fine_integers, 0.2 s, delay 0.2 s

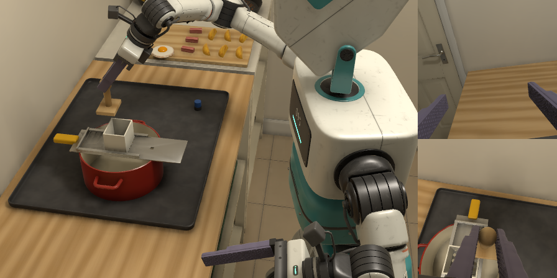R 589 -267 279, 57 -13 -81, -22 -98 0, 26. L 369 408 308, 93 -15 -33, -16 -99 -2, 128. Base. Camera 392 948 1054, -4 -78 -62, -100 6 0
58895,-26664,27922,29059,-3214,9415,2614,36876,40799,30794,24873,-2199,17747,12800,0,0,0

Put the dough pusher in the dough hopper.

56598,-21972,26710,29021,-3338,9403,45,36869,40794,30809,24867,-2207,17747,12800,-13,2,0
